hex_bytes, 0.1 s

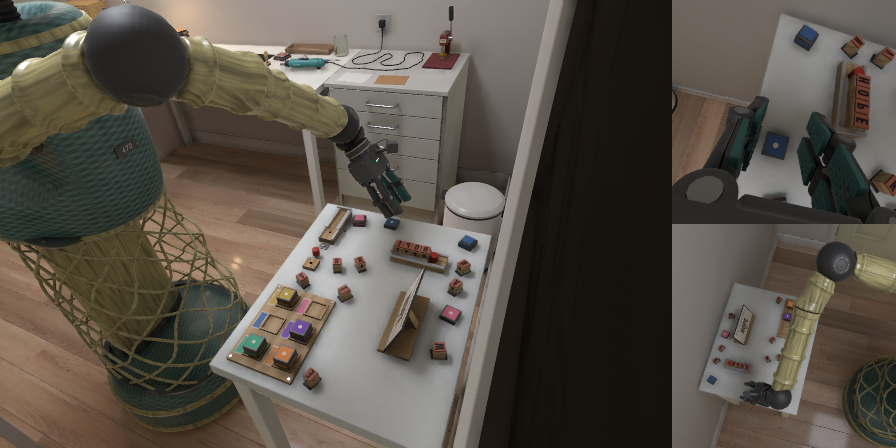R 87 593 777, 50 82 -26, -46 0 -89, 44. Base. Camera 1427, -6 64 77, 100 10 0

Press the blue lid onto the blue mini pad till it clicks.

7BB8068698008008009B9800800800
